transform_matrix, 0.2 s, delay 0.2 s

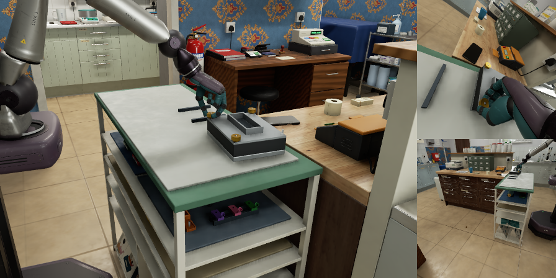R 591 -72 939, -1 0 -100, 96 -27 -1, 11, tips 22 33 124, 19 64 125, 2 54 123, -10 43 56, -22 41 51. Base. Camera 236 -1030 1294, 32 86 -40, 94 -34 2
matrix: 0.268 0.963 -0.009 0.591 0.963 -0.268 0.002 -0.072 0.000 -0.009 -1.000 0.939; gripper: 0.011; thumb: 0.022 0.033 0.124; index: 0.019 0.064 0.125; middle: 0.002 0.054 0.123; ring: -0.010 0.043 0.056; little: -0.022 0.041 0.051
base: 0.000 0.000 0.000

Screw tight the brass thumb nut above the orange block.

matrix: 0.833 0.553 0.000 0.592 0.553 -0.833 -0.003 -0.071 -0.002 0.002 -1.000 0.941; gripper: 0.000; thumb: 0.020 0.075 0.101; index: 0.020 0.038 0.114; middle: 0.005 0.042 0.116; ring: -0.011 0.042 0.056; little: -0.022 0.042 0.051
